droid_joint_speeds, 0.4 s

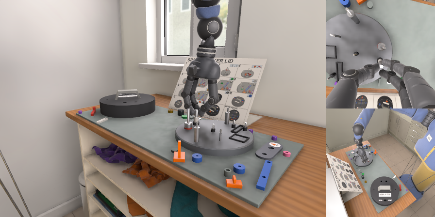R joints 106 33 -115 101 -70 15 44, 771 -157 84, -6 8 -100, -38 92 9, 1, tips 0 -13 177, 15 13 179, -15 7 176. Torso joints 717. Base. Camera 362 -701 278, 43 86 -27, 89 -45 -1

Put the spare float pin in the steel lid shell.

[0.00, 0.00, 0.00, 0.00, 0.00, 0.00, 0.00, 0.91, 0.000, -0.024, 0.001, 0.000, 0.025, 0.001, 0.000, 0.024, 0.001, 0.000, 0.000, 0.000, 0.000]
